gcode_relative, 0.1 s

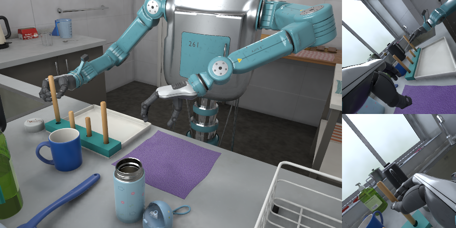R 588 -366 130, 77 62 -14, 63 -78 3, 10, tips 15 31 125, 21 56 125, 3 56 125. L 558 -3 115, 17 -29 -94, -51 79 -34, 60, tips 15 -9 125, 21 -85 125, 4 -84 125. Base. Camera 1188 282 479, -83 -33 -45, -38 92 4

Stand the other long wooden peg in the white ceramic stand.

T1 G91 G1 X0.0 Y-0.1 Z-5.1 A-0.2 B0.3 C0.0 S0.0
T2 G91 G1 X0.0 Y0.0 Z0.0 A0.0 B0.0 C0.0 S60.1
